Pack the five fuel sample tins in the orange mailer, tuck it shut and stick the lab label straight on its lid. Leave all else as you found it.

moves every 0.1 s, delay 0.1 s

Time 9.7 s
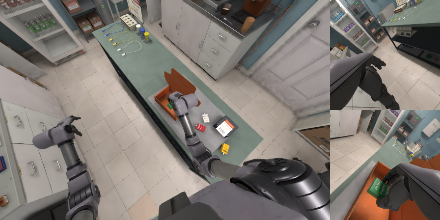C569 R515687335500600500439500579040t516518624i523573625m505573625r488543556l472540551e550655241 L360682290500600500543500410096t515512623i526395624m505394625r484394622l460398603e421642206

B496489516
B498494508
hold
hold
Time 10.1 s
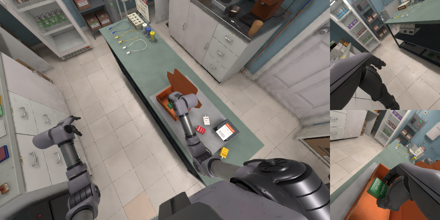C569 R513683333500600500440500580040t515518624i523573625m505573625r488543556l472540551e548651239 L358678290500600500542500409096t515512623i526395624m505394625r484394622l460398603e418638205

R500500500
hold
hold
hold
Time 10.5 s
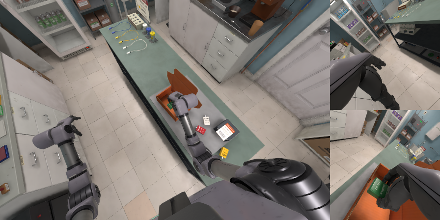C569 R513683333500600500440500580040t515518624i523573625m505573625r488543556l472540551e548651239 L357678290500600500542500409096t515512623i526395624m505394625r484394622l460398603e417638205

R504499501501503500500
R509499502501506499500
R514502504500509499500
R518505507500511500500
